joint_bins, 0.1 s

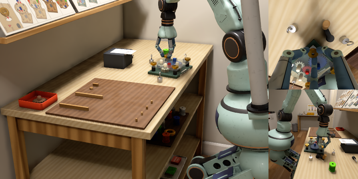R joints 44 24 100 10 48 126, 342 -343 58, 0 0 -100, -100 -7 0, 24, tips 0 -20 146, 17 8 145, -15 13 146. Torso joints 155. Base. Camera -100 1387 554, 32 -88 -36, -94 -33 -1

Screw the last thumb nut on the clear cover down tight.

128 128 128 128 128 133 17 128 128 128 128 128 128 128 128 128 128 128 128 128
